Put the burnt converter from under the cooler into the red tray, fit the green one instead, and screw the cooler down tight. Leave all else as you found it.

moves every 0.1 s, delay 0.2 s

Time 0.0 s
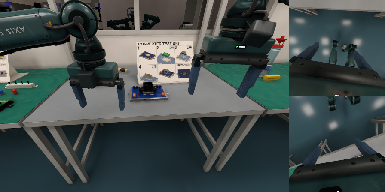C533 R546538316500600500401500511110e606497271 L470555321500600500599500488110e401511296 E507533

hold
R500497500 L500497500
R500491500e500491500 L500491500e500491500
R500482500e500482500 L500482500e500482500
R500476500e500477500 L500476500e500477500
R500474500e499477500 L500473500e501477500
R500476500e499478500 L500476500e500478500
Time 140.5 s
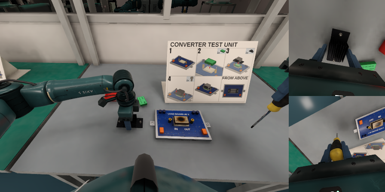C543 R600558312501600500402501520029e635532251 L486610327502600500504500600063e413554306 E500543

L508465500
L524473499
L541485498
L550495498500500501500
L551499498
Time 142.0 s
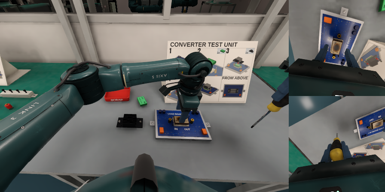C543 R600558312501600500402501520029e635532251 L539595325500600500504500600054e465545311 E500543

hold
hold
hold
L500506500500500500496
L500513499
L500516499
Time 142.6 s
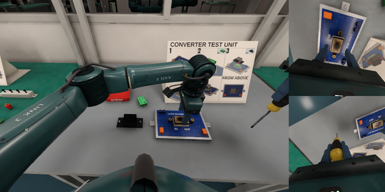C543 R600558312501600500402501520029e635532251 L541597325500600500504500600053e467546310 E500543

L500515500
L499513501
L499509500
L500504500
hold
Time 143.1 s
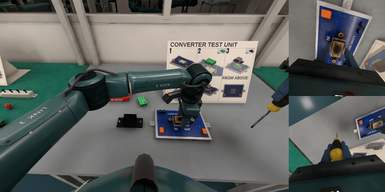C543 R600558312501600500402501520029e635532251 L541604325500600500504500600050e467549310 E500543

hold
L500500500500500500460
L500500500500500500460
L500500500500500500460
L500500500500500500460
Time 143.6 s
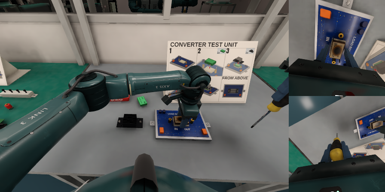C543 R600558312501600500402501520029e635532251 L541605325500600500504500600045e467550310 E500543

hold
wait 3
L500495500
L500490500
L500484500
L499480501
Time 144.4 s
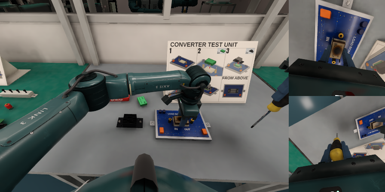C543 R600558312501600500402501520029e635532251 L541604325500600500504500600036e467550310 E500543

L493478504
L485479509
L475487516499499500500
L466496522
L460500526500499500500
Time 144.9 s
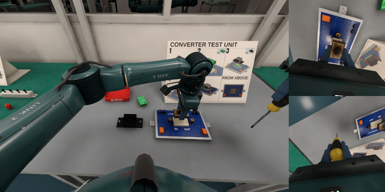C543 R600558312501600500402501520029e635532251 L536594327500600500504500600036e462544312 E500543

L458501528
L458501528500499500500
L457501528
L457501528500499500500
L457500528
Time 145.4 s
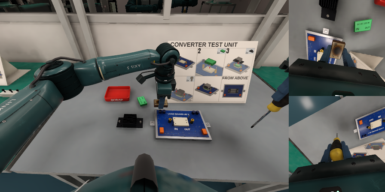C543 R600558312501600500402501520029e635532251 L517594340500600500502500600036e447544314 E500543

L457500528500499501500
L456501528
L456501528500499500500
L457501528
L458502527500499500500
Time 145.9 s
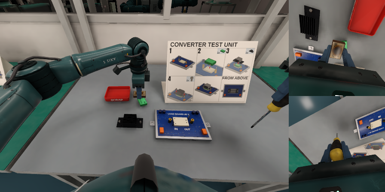C543 R600558312501600500402501520029e635532251 L494594355500600500501500600036e432544313 E500543

L460505526
L465509523501499501500
L471511518
L479510514500499500500
L484508510
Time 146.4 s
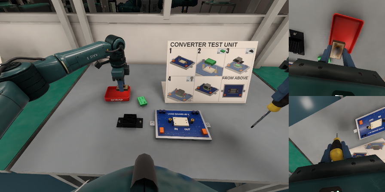C543 R600558312501600500402501520029e635532251 L472597369500600500499500600036e425544311 E500543

L492505505
hold
hold
L500499500
hold
hold
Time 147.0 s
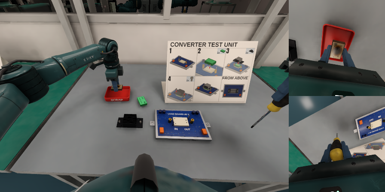C543 R600558312501600500402501520029e635532251 L465600374500600500498500600036e425545311 E500543

hold
L501507498501500500500
L502515496
L501519497
L500517499
L500513500
L500509500
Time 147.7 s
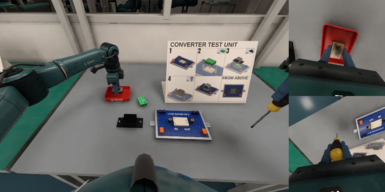C543 R600558312501600500402501520029e635532251 L466605373500600500498500600036e424548311 E500543

L500504500
hold
hold
L500501500500500500513
hold
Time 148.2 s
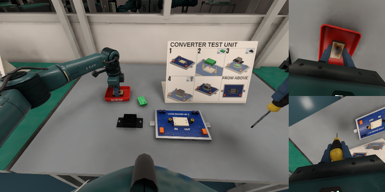C543 R600558312501600500402501520029e635532251 L466609373500600501498499600036e424550311 E500543

hold
hold
hold
hold
L500490500
L500479500500498500511
